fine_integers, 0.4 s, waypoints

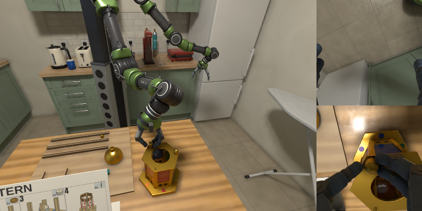R 438 -565 1021, 0 0 -100, 87 50 0, 18, tips 0 -18 145, 12 17 146, -12 18 146. L 568 399 953, 0 0 -100, -100 0 0, 126, tips 0 75 145, 12 -74 147, -12 -74 147. Base. Camera 601 -964 1484, -26 80 -54, 95 31 1
43800,-56497,102143,-15732,-27179,45,1835,0,-1805,14492,1151,1651,14562,-1152,1830,14623,56803,39906,95301,-22200,22228,32,12610,0,7518,14543,1152,-7409,14653,-1151,-7409,14653,0,0,0

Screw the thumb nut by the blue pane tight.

43814,-56446,102178,-15247,-27449,42,2208,0,-2014,14493,1151,1850,14661,-1151,1931,14624,56795,39908,95290,-22196,22224,41,12610,0,7519,14542,1152,-7410,14652,-1152,-7410,14652,-6,-9,4
